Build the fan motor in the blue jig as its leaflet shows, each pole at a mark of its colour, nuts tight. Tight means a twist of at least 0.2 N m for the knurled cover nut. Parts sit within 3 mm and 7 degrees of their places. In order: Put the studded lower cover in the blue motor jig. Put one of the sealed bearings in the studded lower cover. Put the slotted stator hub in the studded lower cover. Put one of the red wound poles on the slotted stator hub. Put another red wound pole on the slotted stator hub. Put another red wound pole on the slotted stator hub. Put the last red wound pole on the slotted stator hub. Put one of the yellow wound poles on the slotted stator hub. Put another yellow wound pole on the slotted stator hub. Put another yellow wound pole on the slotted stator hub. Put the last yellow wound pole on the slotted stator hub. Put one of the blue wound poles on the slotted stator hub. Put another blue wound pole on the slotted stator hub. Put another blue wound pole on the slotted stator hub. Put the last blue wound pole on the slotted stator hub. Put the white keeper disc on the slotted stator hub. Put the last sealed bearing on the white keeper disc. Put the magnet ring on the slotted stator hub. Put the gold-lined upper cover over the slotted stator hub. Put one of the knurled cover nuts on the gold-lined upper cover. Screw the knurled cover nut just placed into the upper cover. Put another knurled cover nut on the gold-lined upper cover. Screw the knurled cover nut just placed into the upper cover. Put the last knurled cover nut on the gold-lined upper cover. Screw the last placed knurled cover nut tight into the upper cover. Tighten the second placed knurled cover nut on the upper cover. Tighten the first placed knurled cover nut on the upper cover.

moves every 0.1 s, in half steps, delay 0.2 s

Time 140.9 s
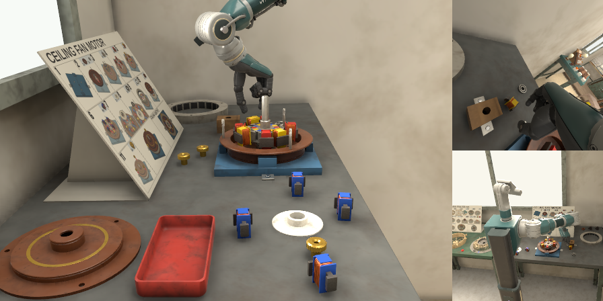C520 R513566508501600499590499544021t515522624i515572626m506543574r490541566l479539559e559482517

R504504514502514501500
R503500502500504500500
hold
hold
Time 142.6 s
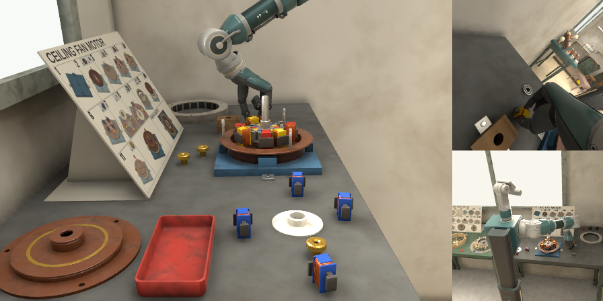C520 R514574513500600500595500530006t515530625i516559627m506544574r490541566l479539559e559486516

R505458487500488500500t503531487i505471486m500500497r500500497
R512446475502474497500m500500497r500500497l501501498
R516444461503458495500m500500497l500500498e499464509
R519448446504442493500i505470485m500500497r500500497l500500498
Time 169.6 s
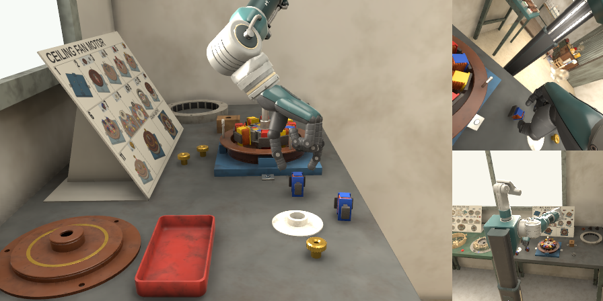C520 R525568417498599483599500489021t515522624i515572625m506544574r490541566l479539559e538483485

R504528500t500504500i500496500
R503522499t500503500i500496500
R502512497t500503500i500496500
Rt500503500i500496500
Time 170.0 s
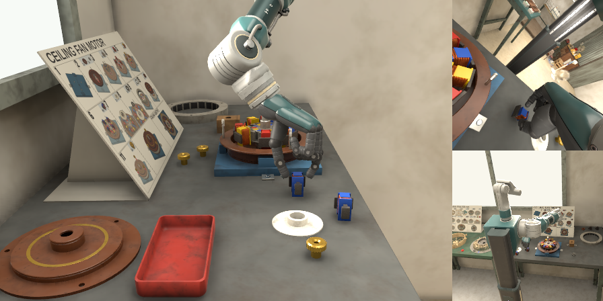C520 R526573417499599483599500490015t515526624i515568625m506544574r490541566l479539559e538486484

R501500498t500503500i500496500
Rt500503500i500496500
Rt500503500i500496500
Rt500503500i500496500
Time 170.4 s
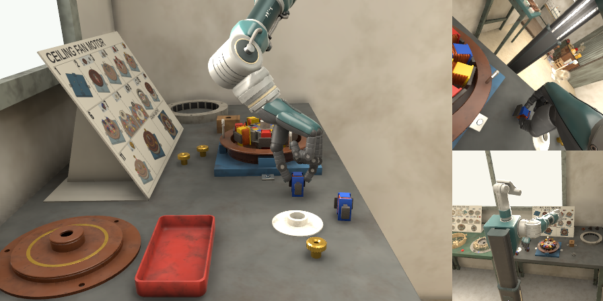C520 R526574417498599483599500490010t515529624i516564625m506544574r490541566l479539559e538487484

Rt500504500
R502498501500498500500t500505499i501494499
R497484510499492502500t501516495i503484494m500500498r500500498l500500498
R492468526500484504500t503525489i505474488m500500497r500500497
R483450550500472507500t503527488i505473486m500500497l501500497
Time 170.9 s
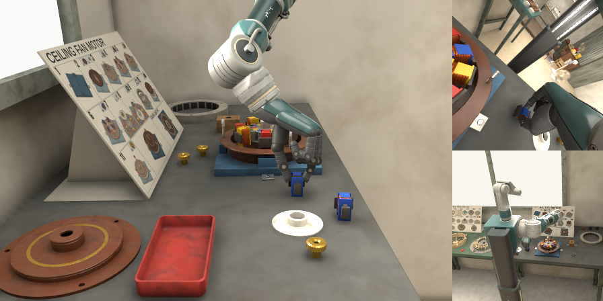C520 R525574417499598483600500490006t515531625i515561626m506544574r490541566l479539559e538487484

R474438573500460507500t503529488i505472487m500500497r500500497
R469430586500454507500m500500497r500500497l501501498
R466426591499450509500m500500497l500500498
R465428593497446510500m500500497r500500497l500500498
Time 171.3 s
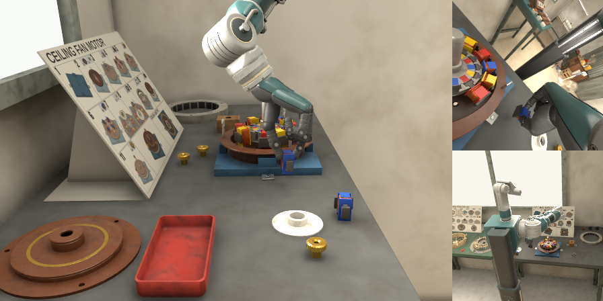C520 R521563430498598482599505513004t515532624i516559625m506544570r490540562l479539556e539476491

R466430596497446510500
R465434597498446508500m500500497r500501497l500501498
R465440597498446508500
R468456588496450507500e526466536
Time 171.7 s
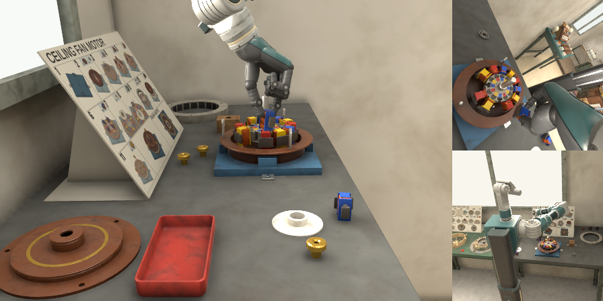C520 R514550447498598479589511545004t515533624i516559625m506544567r490540559l479539554e542468499

R473474575496458507500m500500497r500501498l500501498e522476529
R480510555497470505500
R487540539498478503500
R490560529499482502500t504528488m500501499r499501499
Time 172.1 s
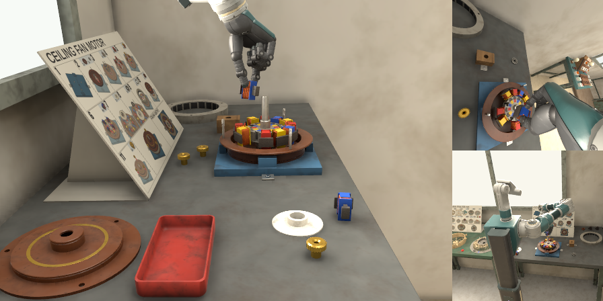C520 R507541468501597475565518574004t515533624i516559625m506544564r490542557l478541552e549461508

R492558523499484502500
R496548514
R501536503
R501524498
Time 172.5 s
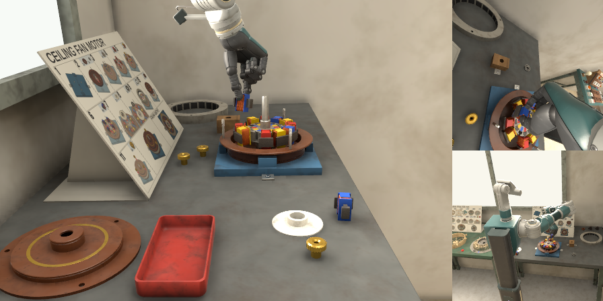C520 R504552474504596474555520581004t515533624i516559625m506545562r490542556l478541551e549466508

R502518497
R501510498
R503504499
hold
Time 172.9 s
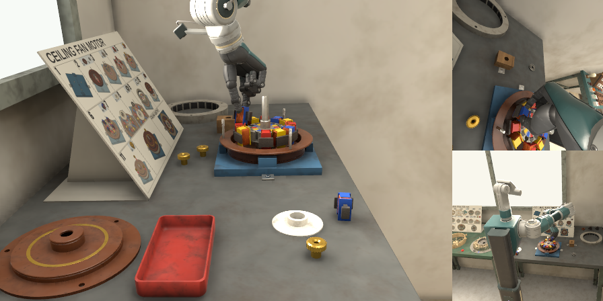C520 R504557474504596474555520581004t515533624i516559625m506545562r490542556l478541551e548468507

hold
R502498497
hold
hold
hold
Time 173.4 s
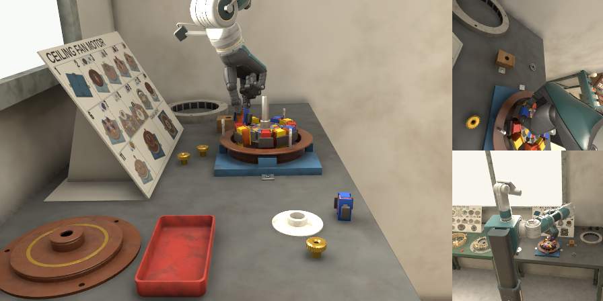C520 R504558474504597474555520581004t515533624i516559625m506545562r490542556l478541551e548469507

R504500498
R507500495504502498500
R509502492505504496500
R507502492
R504502498
R503502499
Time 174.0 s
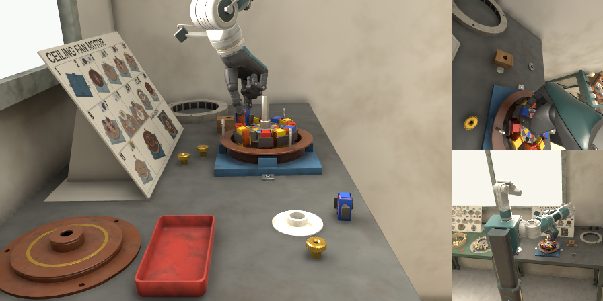C520 R505559473505597476557517580004t515533624i516559625m506545562r490542556l478541551e547469506

R503504499
hold
R501502498504500498500
R498502492514500492500
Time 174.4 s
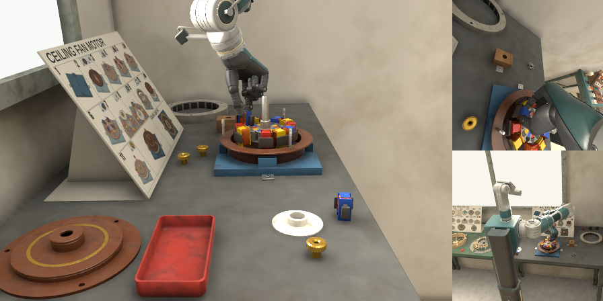C520 R506560473505597476557517580004t515533624i516559625m506545562r490542556l478541551e547470506

R495504488522498485500
R495502488524498486500
R497502489519498488500
R501500494510498494500
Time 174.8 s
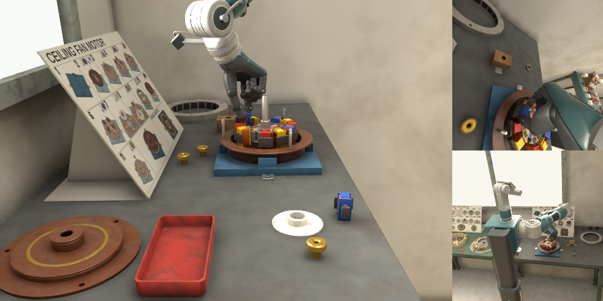C520 R505560473511598484557507582004t515533624i516560625m506545562r490542556l478541551e543471500

R502500497
hold
hold
R501498498500502500500t503519494i503481493
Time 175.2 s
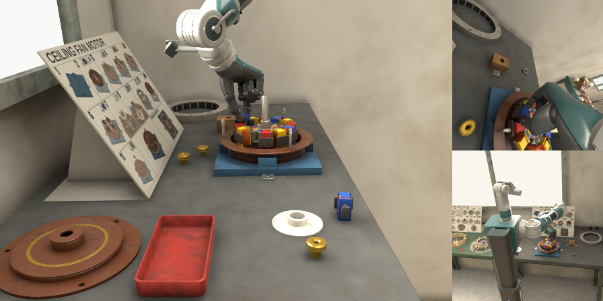C520 R505561472516598493556497583004t515533624i516560625m506545562r490542556l478541551e540473494

Rt501504499i501495499
Rt500499500i500501500
Rt500499500i500501500
Rt500499499i500502499
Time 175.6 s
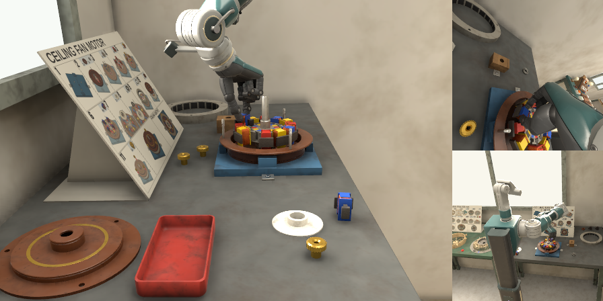C520 R505561472516598493557497582005t516532624i516560626m506545562r490542556l478541551e540473494

R504496498t500498500
R506478490500502500500t500494500i499507500m500500502r500499502l500499501
R511454481500508500500t500492500i499509500m500497504r501497503l501497503
R518428464500514500500t500493500m500499505r500498506l501498505e500462504
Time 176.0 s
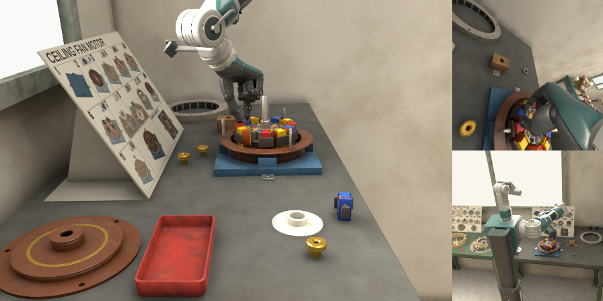C520 R505560472516598493557497582009t515530624i516563625m506545562r490542556l478541551e540472495

R523418451500520500500m500498508r500499504e502456501
R526434443500524500500m500500506r500500503
R531464437500528500500m500500506r500500502l500500502
R539500421500534500500m500500502r500500502
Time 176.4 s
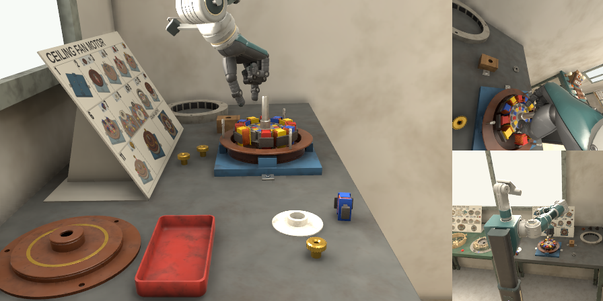C520 R508548466515598491564497577019t515523624i515571625m506543568r490540561l479539555e541465496

R547526402499542502500m500500502r500500502l500500502
R553542388497546501500r500500502
R555546384497550501500m500501501r500500502l501500502
R558548383499550502500r500500502e488540468
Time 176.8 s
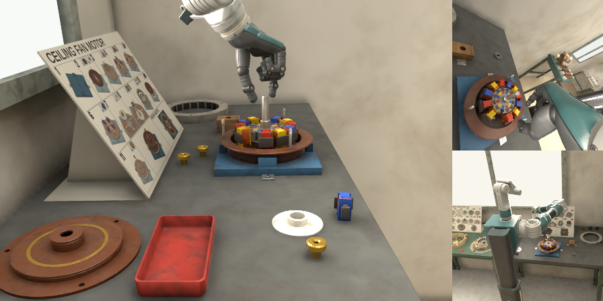C520 R516547447511599487583498555020t515522624i515571625m507543573r490540564l478539558e538469491

R558548383499550502500e489538466
R556548382497550501500e490542462
R556548382497550501500
R554546386499550502500
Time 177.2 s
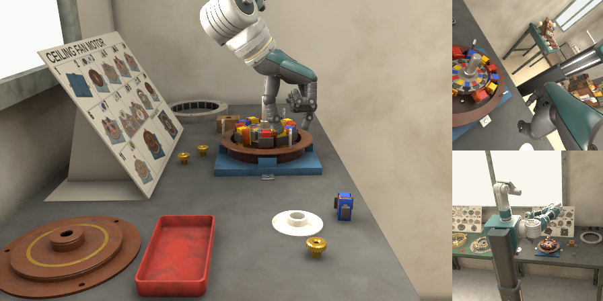C520 R528557422505599484597499523021t515522624i515571625m507544574r490540566l479539559e536477483

R551542395499546502500
R540534419498534503500
R526524446498522503500
R513512473497512501500
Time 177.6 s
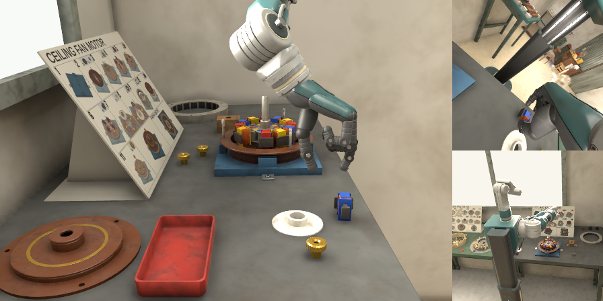C520 R538566400499599484599499489021t515522624i515571625m507544574r490540566l479539559e535484475

hold
hold
hold
hold
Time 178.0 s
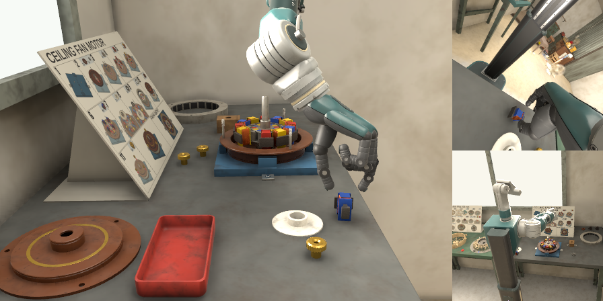C520 R540568395497598483598500482021t515522624i515571625m507544574r490540566l479539559e535486474

hold
R501512498t500504500i500496500
R501524498502498501500
R501528498
R502522497t500503500i500496500
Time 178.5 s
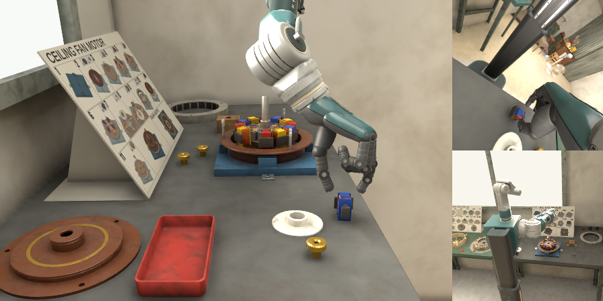C520 R540571395497598483598500482017t515525624i515569625m507544574r490540566l479539559e535487474

R501514498i500496500
Rt500503500i500496500
Rt500503500i500496500
Ri500496500
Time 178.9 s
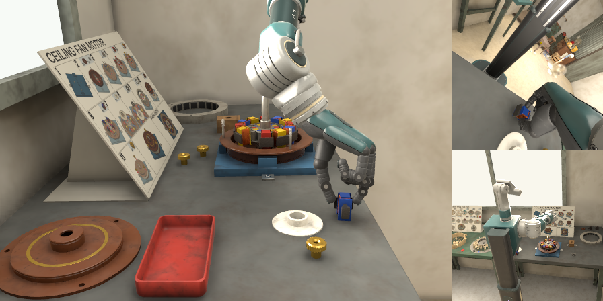C520 R540574395497599483598500483012t515527624i515565625m507544574r490540566l479539559e535489472

Rt499503500i500496500
Rt499503500i500495500
Rt500503500i500499500
R501498498500498500500t501504499i501494498
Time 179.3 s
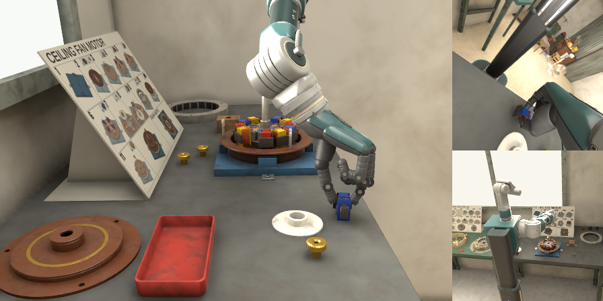C520 R540574395497599483598500483008t515530624i515561626m507544574r490540566l479539559e535489473

R497486505499490502500t502516495i503484494m500500497r500501498l500501498
R492474514499478502500t503525490i505474488r500500497l500500497
R484472528501460503500t503528488i505473487m500500497
R477476540501444505500i505473487m500500497r500500497l501500497
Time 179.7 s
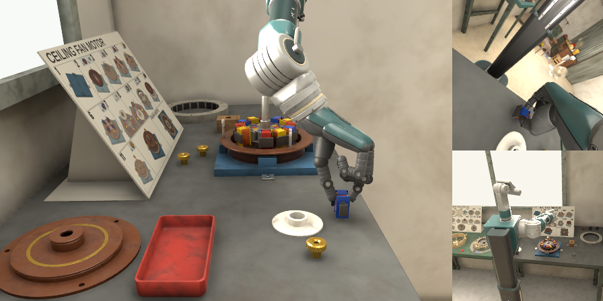C520 R539571397498598482600501490005t515532624i516559625m507544572r490541564l479539558e535487473

R469478549500430504500t503527489m500500497r500500497
R467478553499424506500m500500497l501501498
R468478555499422506500m500500497r500500497l500500498
R468476555499422506500
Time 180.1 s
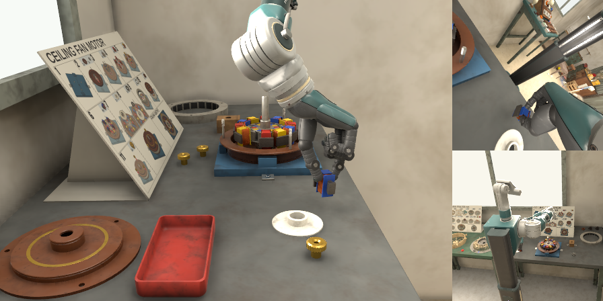C520 R533567406502598481593504536004t516532624i516559625m507544569r490540561l479540555e533482470

R467476557500422504500m500500497r500501497l500500498e495460497
R465476556498422503500e497458505
R466476554495422504500m500500497l500501499e500458516
R466478554495422504500r499501499l500501499e501458519
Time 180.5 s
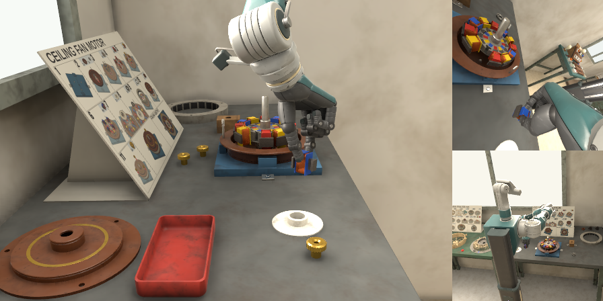C520 R526562419509598483559508580004t516532624i516559625m507544565r491541558l479540552e532474471

R468476555496422502500e505456528
R468476555496422502500
R467474553495422501500m500501499r500501499l500501499
R469478554496422500500
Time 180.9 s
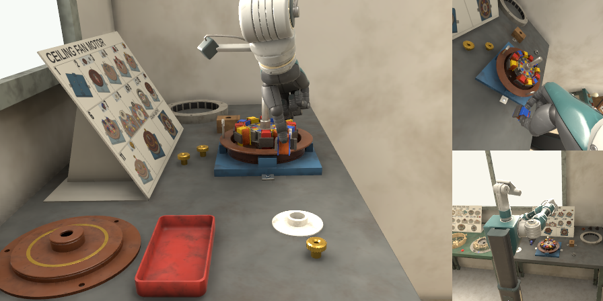C520 R519557431516598486507513599004t516532624i516559625m507544563r490542557l478541552e534465477

R467476553497422498500
R467478553497422498500
R468482551495424497500
R472490549495426497500e537494572
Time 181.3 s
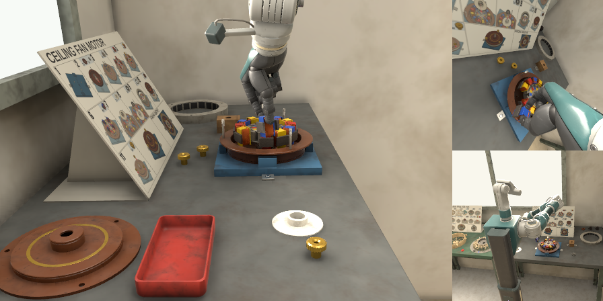C520 R512552443523597494453516587005t516532624i516559625m507545563r490542556l478542551e538457489

R477500540497438498500e532508560
R483510529498454499500
R492518514500474500500
R498524503e502528508
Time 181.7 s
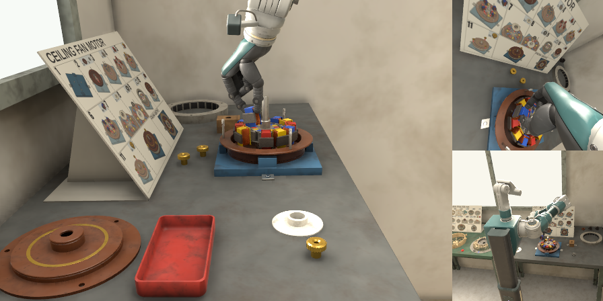C520 R507552452526597502420520557005t516532624i516559625m507545563r490542556l478542551e544456500

R501524498e500536507
R503518499e502530508
R504510498e501516503
R502506497e500512500
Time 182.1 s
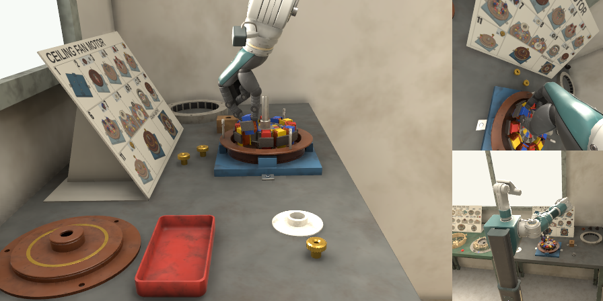C520 R506557453526597504418520554005t516532624i516559625m507545563r490542556l478542551e545462502

hold
hold
R503498499
hold
